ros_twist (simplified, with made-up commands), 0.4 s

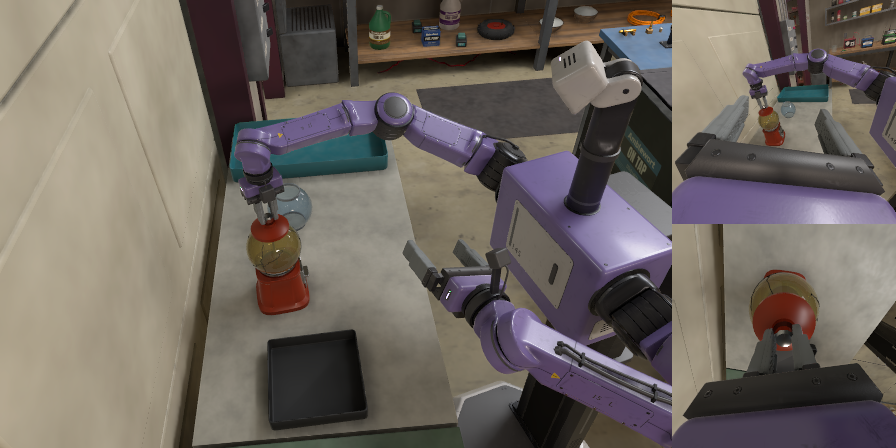R 625 -400 304, 0 0 -100, -99 -16 0, 25. L 413 78 558, 7 -99 -7, -92 -4 -38, 94. Base. Camera 735 632 1222, -19 -70 -69, -95 32 -6

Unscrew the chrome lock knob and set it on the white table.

right_twist: {linear: {x: 0.001, y: 0.000, z: 0.003}, angular: {x: 0.01, y: -0.01, z: 2.10}}
right_gripper: {position: 0.000}
left_twist: {linear: {x: 0.000, y: 0.000, z: 0.000}, angular: {x: 0.00, y: 0.00, z: 0.00}}
left_gripper: {position: 0.094}
cmd_vel: {linear: {x: 0.000, y: 0.000}, angular: {z: 0.000}}
